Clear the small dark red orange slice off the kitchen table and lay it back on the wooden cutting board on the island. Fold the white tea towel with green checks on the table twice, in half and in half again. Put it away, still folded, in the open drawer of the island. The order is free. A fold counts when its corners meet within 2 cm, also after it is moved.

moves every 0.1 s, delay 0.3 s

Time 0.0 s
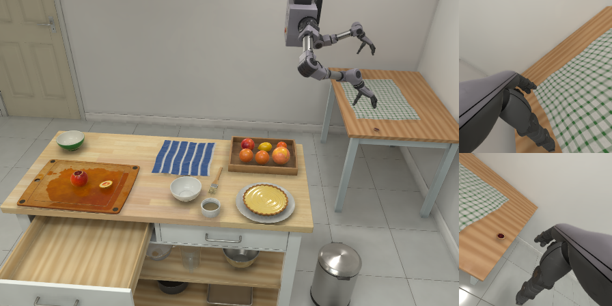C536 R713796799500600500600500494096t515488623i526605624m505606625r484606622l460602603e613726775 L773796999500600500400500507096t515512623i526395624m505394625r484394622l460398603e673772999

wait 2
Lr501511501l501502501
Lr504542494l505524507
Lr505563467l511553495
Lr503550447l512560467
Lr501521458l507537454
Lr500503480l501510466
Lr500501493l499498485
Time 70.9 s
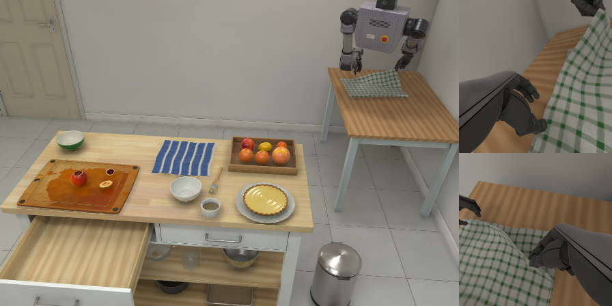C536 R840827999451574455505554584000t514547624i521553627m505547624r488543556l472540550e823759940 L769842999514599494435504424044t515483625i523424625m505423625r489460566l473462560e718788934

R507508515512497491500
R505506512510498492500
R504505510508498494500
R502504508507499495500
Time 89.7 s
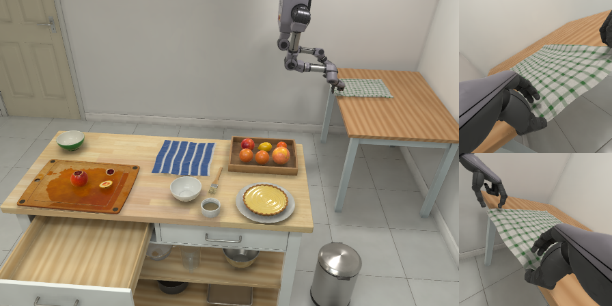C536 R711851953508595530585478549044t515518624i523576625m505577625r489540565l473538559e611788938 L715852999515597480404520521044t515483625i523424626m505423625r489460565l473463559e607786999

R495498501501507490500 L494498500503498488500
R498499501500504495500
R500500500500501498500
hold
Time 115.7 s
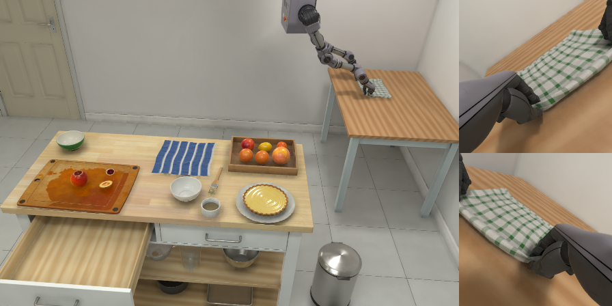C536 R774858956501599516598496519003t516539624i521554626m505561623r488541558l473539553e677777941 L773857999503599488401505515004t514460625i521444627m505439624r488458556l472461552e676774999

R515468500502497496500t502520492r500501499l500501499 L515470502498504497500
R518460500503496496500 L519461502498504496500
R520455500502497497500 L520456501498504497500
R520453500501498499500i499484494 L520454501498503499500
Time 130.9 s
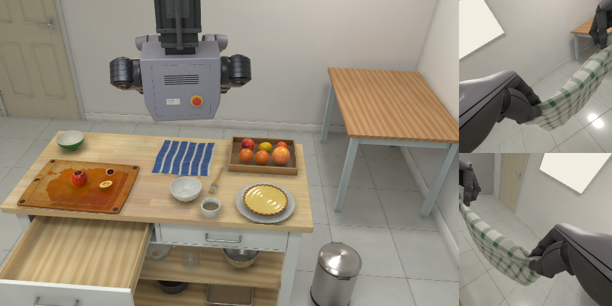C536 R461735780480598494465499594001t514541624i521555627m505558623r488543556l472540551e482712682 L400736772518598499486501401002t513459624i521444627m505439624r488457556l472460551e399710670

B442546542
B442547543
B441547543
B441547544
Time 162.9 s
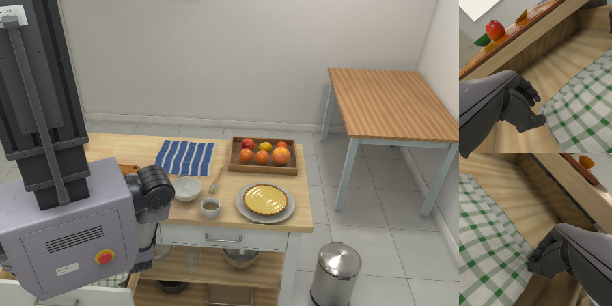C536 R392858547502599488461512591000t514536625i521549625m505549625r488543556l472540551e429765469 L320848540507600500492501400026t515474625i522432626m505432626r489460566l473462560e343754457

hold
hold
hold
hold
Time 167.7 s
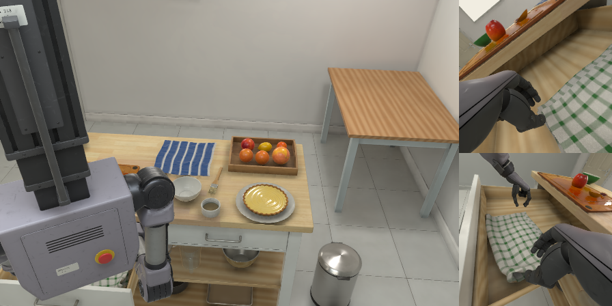C536 R398833515480592466428510569036t515522624i523572626m505572625r489540566l473538560e451766441 L320848540507600500492501400026t515474625i522432626m505432626r489460566l473462560e343754457

R500500500
hold
hold
L500500499 B501499500
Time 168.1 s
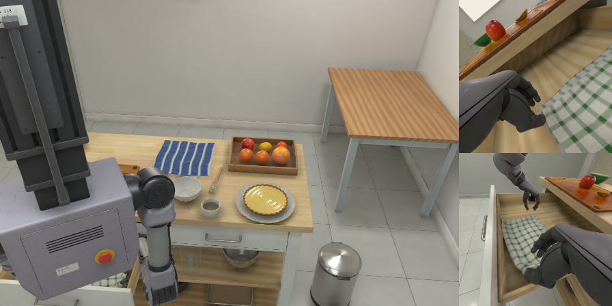C536 R398831510478589461425510566036t515522624i523572626m505572625r489540566l473538560e453766440 L320848540507600500492501400026t515474625i522432626m505432626r489460566l473462560e343754457

L500500496 B502499499
L499500494 B504498499
L498500492 B506497499
L498500491 B508496499
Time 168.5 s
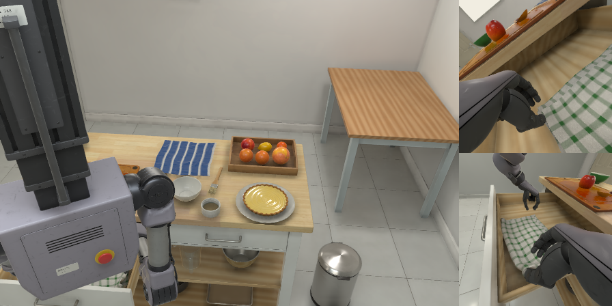C536 R398831510478589461425511566036t515522624i523572626m505572625r489540566l473538560e453766441 L320848540507600500492501400026t515474625i522432626m505432626r489460566l473462560e344755457

L499500489 B509495498
L498500487500499500500 B510494497
L497501484 B512494497
L497500484 B513493497
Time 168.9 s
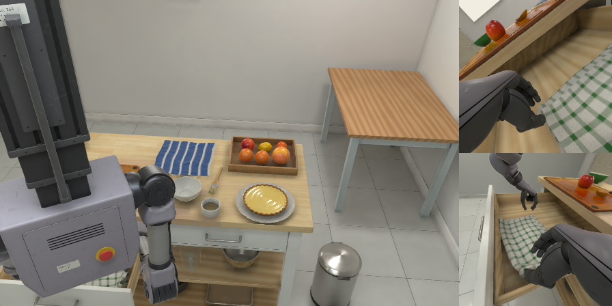C536 R399831513478589461426510566036t515522624i523572626m505572625r489540566l473538560e453766444 L320848540507600501492501400026t515474625i522432626m505432626r489460566l473462560e345758456

L496500483500499500500 B514493497
L497500482 B514493497
L498501481 B515492496
R500500500 L497500481 B515492496
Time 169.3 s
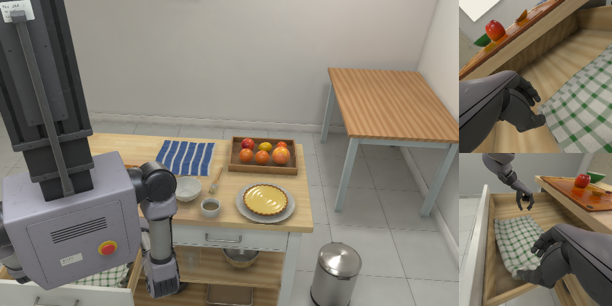C536 R399831519478589461426510567036t515522624i523573626m505572625r489540566l473538560e453766449 L319848540507600501492501400026t515474625i522432626m505432626r489460566l473462560e348762454

L498500481500499500500 B515492496
L497500480 B515492497
L496500481500499500500 B514492497
L497500482 B514492497
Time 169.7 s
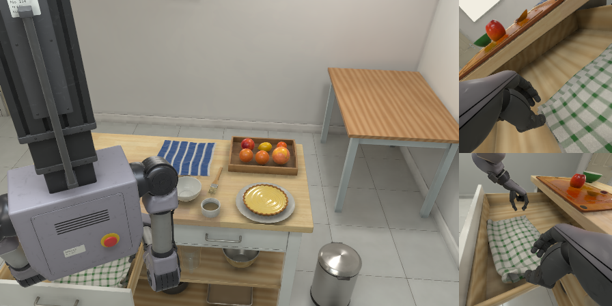C536 R401831526477589461427510567036t515522624i523573626m505572625r489540566l473538560e453766456 L320848540507600501491501400026t515474625i522432626m505432626r489460566l473462560e350765454

L498500483 B513493497
L498501484 B513493497
L497500487500499500500 B511494497
L498500487 B510495497
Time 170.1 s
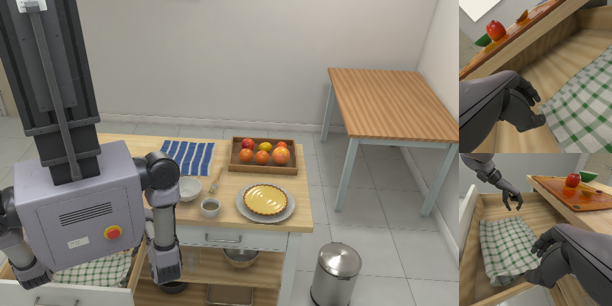C536 R402831532477589462428511568036t515522624i523573626m505572625r489540566l473538560e454766462 L320848539507600501492501400026t515474625i522432626m505432626r489460566l473462560e351767453

L499500489 B508496498
L498500491 B507496499
L498500493 B505497499
B503498499
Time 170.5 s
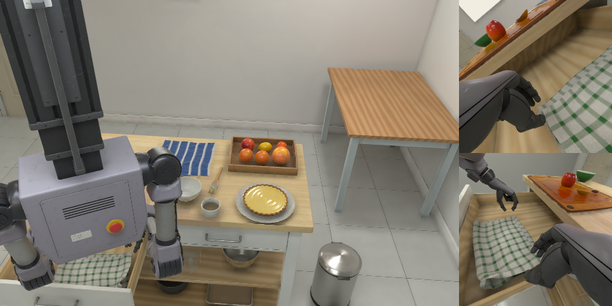C536 R403831538477589462428511569036t515522624i523572626m505572625r489540566l473538560e454766466 L320848540507600501492501400026t515474625i522432626m505432626r489460566l473462560e352767453

L500501497
hold
hold
hold
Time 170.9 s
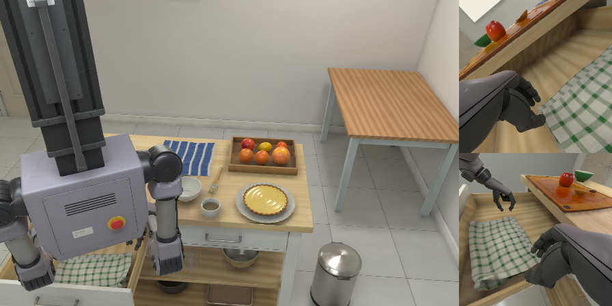C536 R403831540476589462428510569036t515522624i523572626m505572625r489540566l473538560e454766468 L320848540507600501492501400026t515474625i522432626m505432626r489460566l473462560e352768453

L500507502496500502500
L501513504491499504500t500504500i500497500m500497500
L502516507489499506500t500505500i500495500m500495500
L502514506489499506500
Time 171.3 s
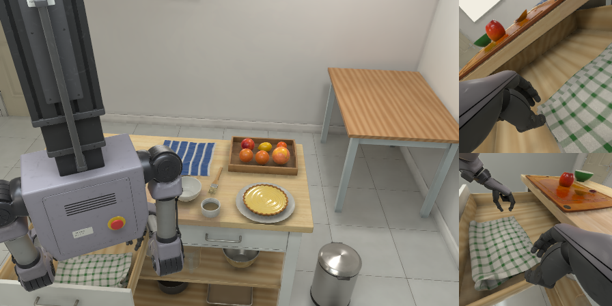C536 R403831540476589462428510569036t515522624i523572626m505572625r489540566l473538560e454766468 L320848539507600500492501400026t515474625i522432626m505432626r489460566l473462560e352768454

L501510503
hold
hold
hold
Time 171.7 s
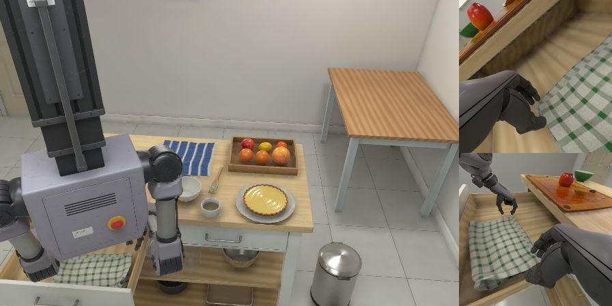C536 R403831540477589462428510569036t515522624i523572626m505572625r489540566l473538560e454766468 L320854541500599486493486401035t515478625i523428626m505428626r489460566l473462560e353766464

hold
L501502500
L502504500
L503505501
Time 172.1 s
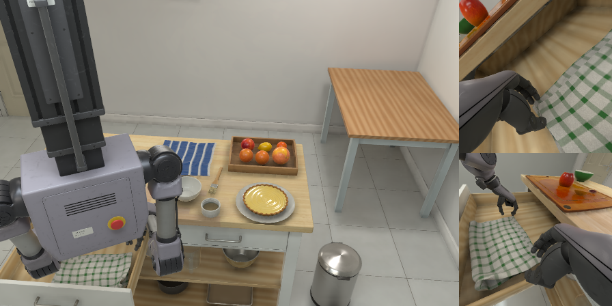C536 R403831540476589462428510569036t515522624i523572626m505572625r489540566l473538560e454766468 L320855541499599485494485401036t515479625i523427626m505427626r489460566l473462560e353766464

L502504502
L502505502
L502505501
L501505501
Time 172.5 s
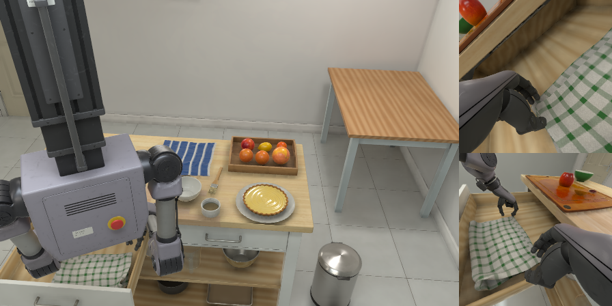C536 R403831540477589462428510569036t515522624i523572626m505572625r489540566l473538560e454766468 L321856541499599485494485401036t515479625i523427626m505427626r489460566l473462560e353766465

L501505500
L500505500
L500506500
L500506500
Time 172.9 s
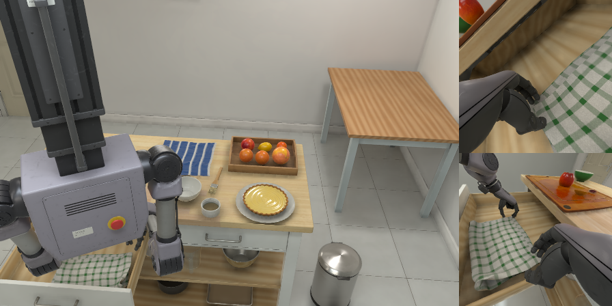C536 R403831540477589462428510569036t515522624i523572626m505572625r489540566l473538560e454766468 L321858542499599485494485401036t515479625i523427626m505427626r489460566l473462560e353765466

L500505500
hold
hold
hold
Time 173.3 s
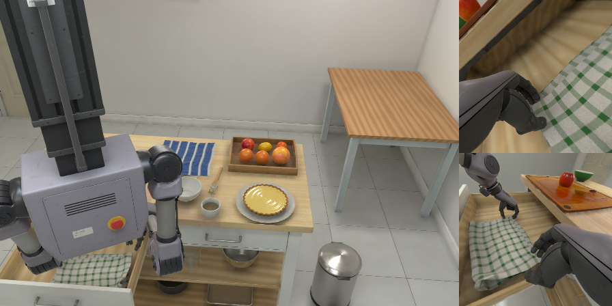C536 R403831540476589462428510569036t515522624i523573626m505572625r489540566l473538560e454766468 L322861541499599485494485401036t515479625i523427626m505427626r489460566l473462560e352765468

L500501499504500500500
L500502498509500500500
L500502497512500499500
L500502498512500499500m500500499
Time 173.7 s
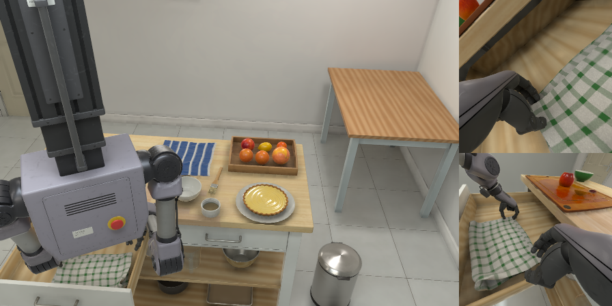C536 R403831540476589462428510569036t515522624i523572626m505572625r489540566l473538560e454766468 L321861542499599486494486401036t515479625i523428625m505428626r489460566l473462560e352765467

L500502499508500499500
hold
L500501500501500500500m500500501
hold
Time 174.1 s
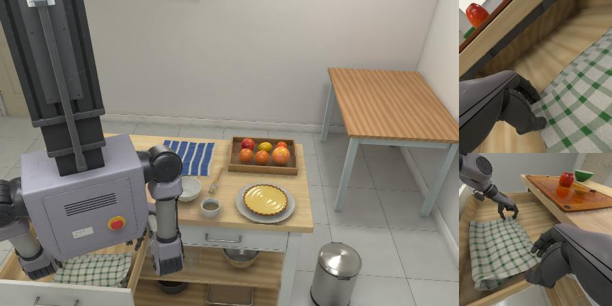C536 R403831540476589462428510569036t515522624i523573626m505572625r489540566l473538560e454766468 L321862541500600502493502400036t515479625i523428625m505428625r489460566l473462560e351766461

Lt500497500i500502500
L500501499499500500500t500494500i499506500m500504500
L500501498498500500500m500506500
L500501497498500500500t500494500i499506500m500506500
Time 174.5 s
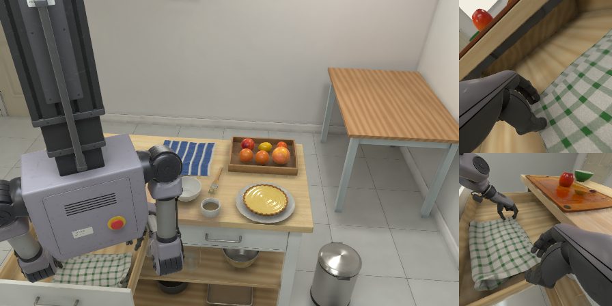C536 R403831540476589462428511569036t515522624i523572626m505572625r489540566l473538560e454766468 L321862542500600503494503400037t515479625i523428626m505428626r489460566l473462560e351766461

L500501497t500494500i499506500m500506500
L500501496501500500500t500494500i499506500m500506500
L500501495502500500500t500493499i499507499m500506499
L500501495503500500500t500493499i499507499m500506499
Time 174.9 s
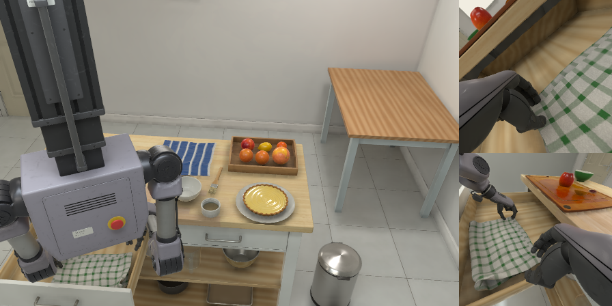C536 R403831540476589462428510569036t515522624i523573626m505572625r489540566l473538560e454766468 L321862541500600501494501400026t515475625i522434626m505434626r489460566l473462560e352767460

L500500496503500500500t500494500i499506500m500506500
L500500497504500500500t500495500i500504500
L500501496504500499500t500495500i500505500m500505500
L500501496503500499500t500493500i499506500m500506500
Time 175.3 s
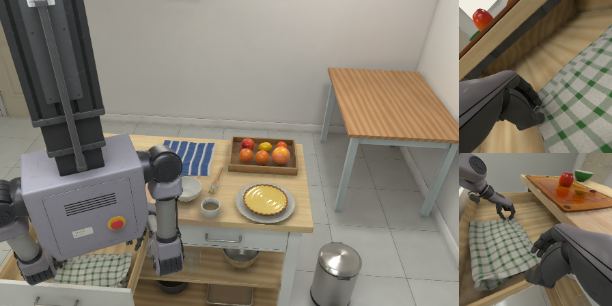C536 R403831540476589462428511569036t515522624i523572626m505572625r489540566l473538560e454766468 L321861539500600504494504400012t515469625i521442625m505441625r489460566l473462560e352767457

L500501496503500500500i499506500
L500501496504500500500t500493499i499507498m500506499
L500502495t500491499m500506499
L500502496502500500500t500493498i500504499m500502499
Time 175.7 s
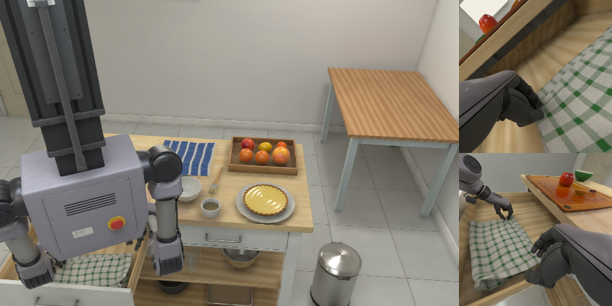C536 R403831540476589462428510569036t515522624i523573626m505572625r489540566l473538560e454766468 L321861538501600509494509401002t515464625i521446626m505447626r489460566l473462560e352768454

Lt501487496i499508498m500505497r500500499l500500499
Lt502480492i499513495m500509495r500500497l500500497
Lt502478492i499513495m500510495
Lr500500497l500500497
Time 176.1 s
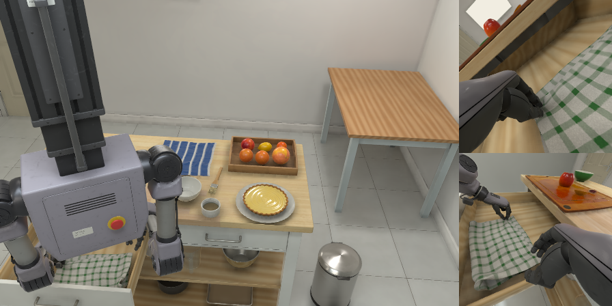C536 R403831540476589462428510569036t515522624i523572626m505572625r489540566l473538560e454766468 L321861537500599513494513401000t515461626i521448626m505450626r489460566l473462559e351768452

Lt503482493r500500497l500500498
L500500501l500500498
L500497502498500500500r500500497l500500498
L499494503495500500500l500499498
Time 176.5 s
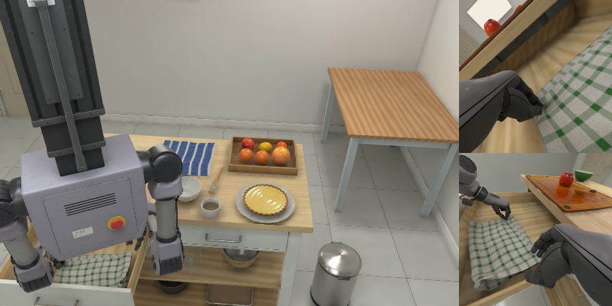C536 R403831540476589462428510569036t515522624i523572626m505572625r489540566l473538560e454766468 L321862537500599513494513401000t514457624i521449626m505454624r489460562l473462556e351768452

L499494505493500500500r500499497l500499498
L497496506492500500500l500499498
L496498507491500501500t502483493r500499498l500499498
L496499507490500501500r500499498
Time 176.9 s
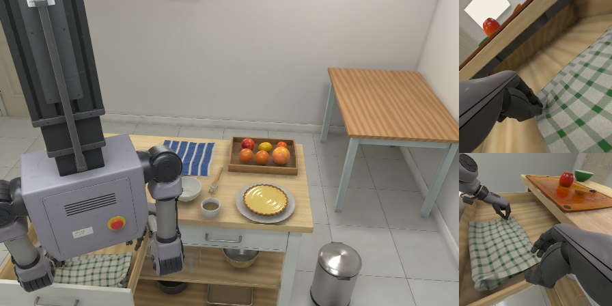C536 R403831540477589462428511569036t515522624i523573626m505572625r489540566l473538560e454766468 L321860537500600508494508401000t515456624i521449626m505454624r489459559l473462553e352768454

L497499508489500501500r500499499l500499499
L496499507489500501500r500499499
L496499507489500501500
L496499507490500501500
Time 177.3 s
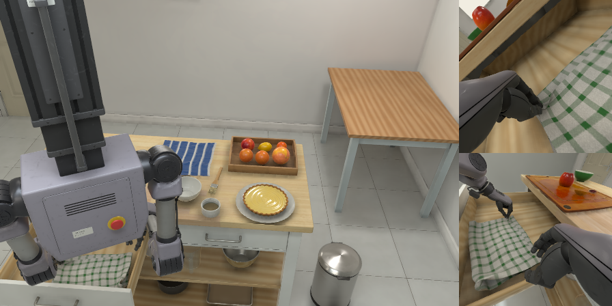C536 R403831540477589462428510569036t515522624i523572626m505572625r489540566l473538560e454766468 L319859539500600495494495400000t515456624i521449626m505454624r488458556l472461551e351766461

L498499505494500500500
hold
hold
hold
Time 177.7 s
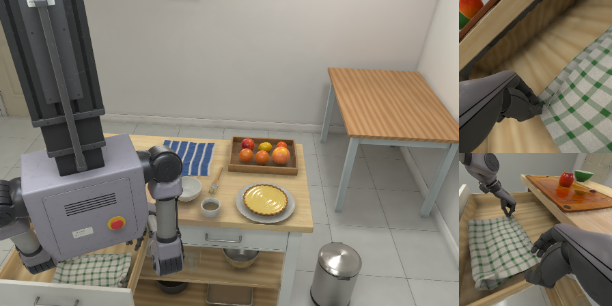C536 R403831540476589462428510569036t515522624i523572626m505572625r489540566l473538560e454766468 L318859542499598481494481402000t515456624i521449626m505454624r488457556l472460551e350764469

hold
L498501504496500501500
L497501507492500501500
L497500511490500501500
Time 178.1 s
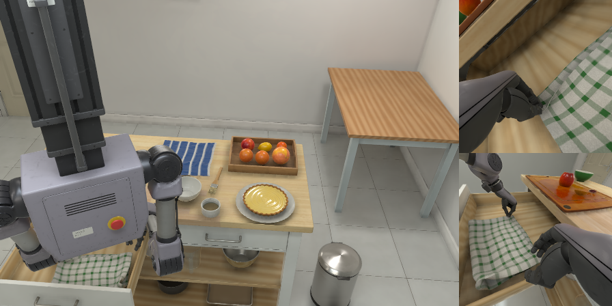C536 R403831540476589462428510569036t515522624i523572626m505572625r489540566l473538560e454766468 L318859542499598480494480402000t515456624i521449626m505454624r488457556l472460551e350764470

L497501509489500500500
L498501509489500500500
L497500509491500501500
L499499506494501501500
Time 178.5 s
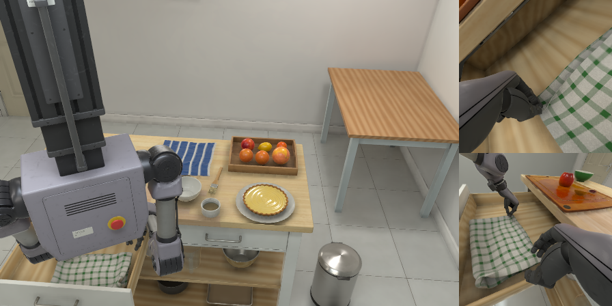C536 R403831540477589462428510569036t515522624i523572626m505572625r489540566l473538560e454766468 L317859544498595469494469405000t515456624i521448626m505454624r488457556l472460551e346759481

L500500501
hold
hold
hold
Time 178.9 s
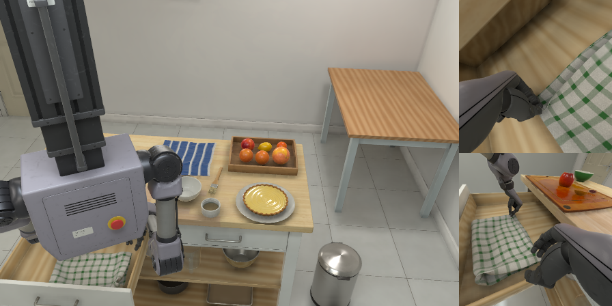C536 R403831540476589462428510569036t515522624i523573626m505572625r489540566l473538560e454766468 L316859547497591459494459409000t515456624i521448626m505454624r488457556l472460551e343753491

hold
L498500500502500500500
L497499501505500500500
L496499500506500500500
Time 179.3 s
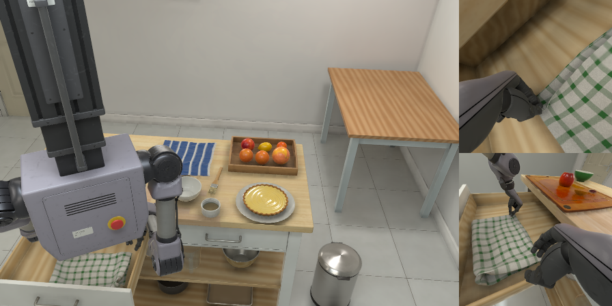C536 R403831540476589462428510569036t515522624i523573626m505572625r489540566l473538560e454766468 L316859546497591459494459409000t515456624i521448626m505454624r488457556l472460551e343753491

L497499500506500499500
L498499500504500499500
hold
L499500500
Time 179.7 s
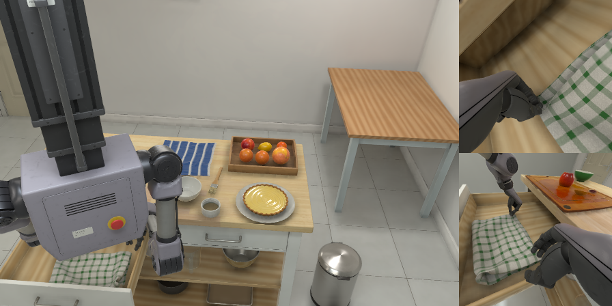C536 R403831540477589462428511569036t515522624i523572626m505572625r489540566l473538560e454766468 L315859547497594465494465407000t515456624i521449626m505454624r488457556l472460551e344756485

hold
hold
hold
hold
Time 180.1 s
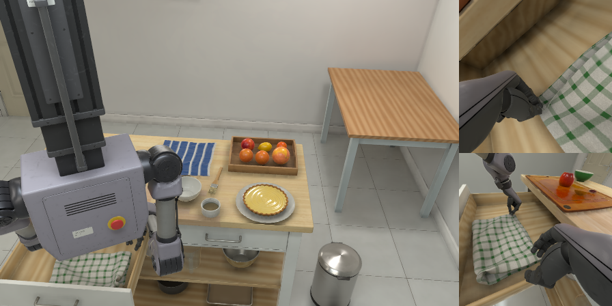C536 R403831540477589462428511569036t515522624i523572626m505572625r489540566l473538560e454766468 L315859547498594467494467406000t515456624i521449626m505454624r488457556l472460551e343757485

L500500500505500500500t502486494i499510496m500503498r500500501
L500499501509500500500t501499498i500497500m500492500r500502504l500501503
L500499500512500500500t500514500i501487500m500479503r500503507l500500506
L499498502514500499500t500520500i502483500m500483501r500501506l501502507
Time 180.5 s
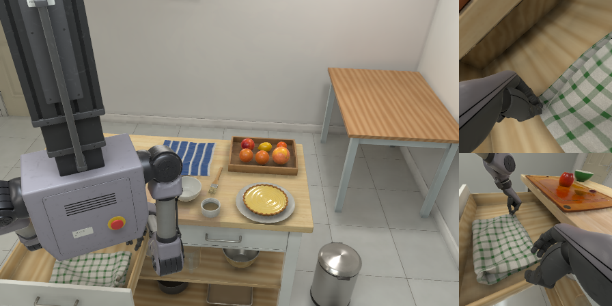C536 R403831540476589462428510569036t515522624i523572626m505572625r489540566l473538560e454766468 L315859547498595468494467406000t515456624i521449626m505454624r488457556l472460551e344758483

L499499502514500499500t500521501i502482499m500481501r500501506l500502506
L499499502514500499500t500510500i501492499m500492499r500500504
L500500503511500499500t500502500m500496500
L499500505509500499500i500502500
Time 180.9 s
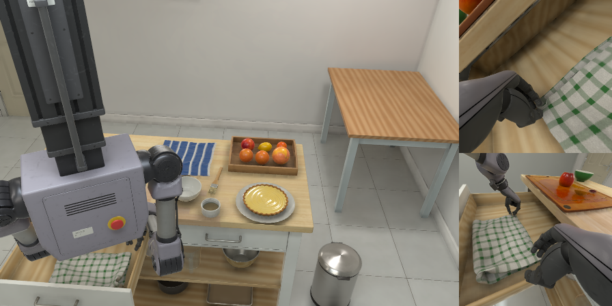C536 R403831540476589462428510569036t515522624i523572626m505572625r489540566l473538560e454766468 L314858548499599485493485401020t515471624i522435626m505437625r489459562l473462557e346762474

L499500507507500499500
L499500507507500499500
L500500508506500500500
L500500508505499500500
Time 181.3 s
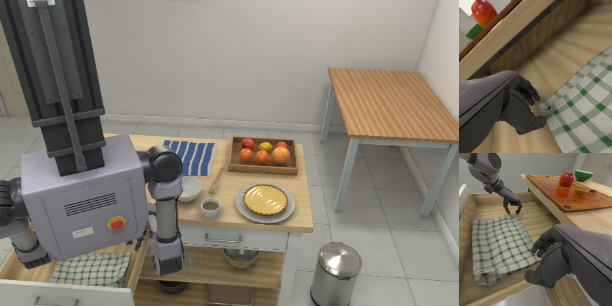C536 R403831540476589462428510569036t515522624i523572626m505572625r489540566l473538560e454766468 L314858550500600500493500400031t515476624i523430625m505430625r489460566l473463560e345763471

L500499509504500500500
L499499509503500500500
L499496508
L499491506
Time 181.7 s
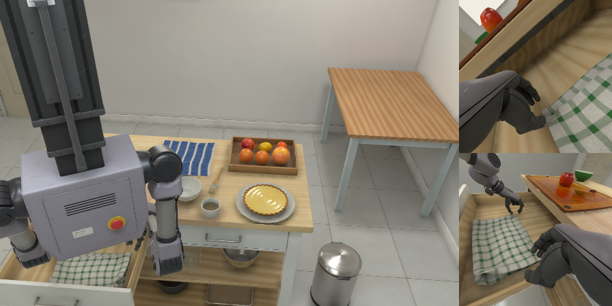C536 R403831540477589462428510569036t515522624i523572626m505572625r489540566l473538560e454766468 L314858554500600508494508400030t515476624i522431625m505430625r489460566l473463560e343763472

L500485501499500499500
L499481495498500500500
L499479490497500500500
L499481487496500500500
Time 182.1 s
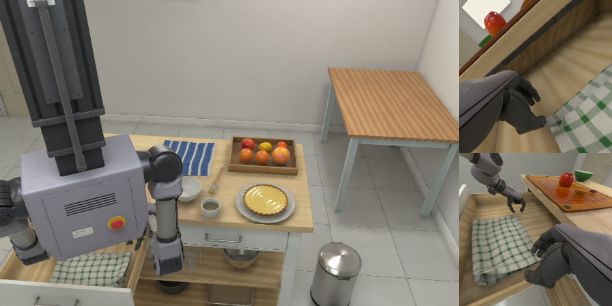C536 R403831540476589462428510569036t515522624i523572626m505572625r489540566l473538560e454766468 L314856557500600509494509401030t515476624i522431625m505430625r489460566l473463560e344763472

L499488491
L499496496
hold
hold
